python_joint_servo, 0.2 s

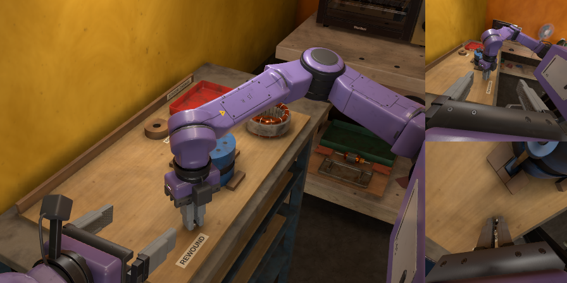R joints 103 27 82 94 68 106 70, 499 -61 27, 0 0 -100, -61 -79 0, 12. L joints 143 54 36 95 37 -84 112, 490 159 221, -11 -95 -28, -99 11 3, 94. Torso joints 619. Camera 243 531 682, 28 -76 -58, -93 -36 2
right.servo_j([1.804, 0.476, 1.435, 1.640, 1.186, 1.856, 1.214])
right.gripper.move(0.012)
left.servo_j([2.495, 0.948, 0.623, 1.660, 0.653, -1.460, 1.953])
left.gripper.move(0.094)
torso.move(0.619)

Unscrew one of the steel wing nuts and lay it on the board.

right.servo_j([1.804, 0.475, 1.434, 1.639, 1.185, 1.855, 1.213])
right.gripper.move(0.036)
left.servo_j([2.495, 0.948, 0.623, 1.659, 0.654, -1.460, 1.953])
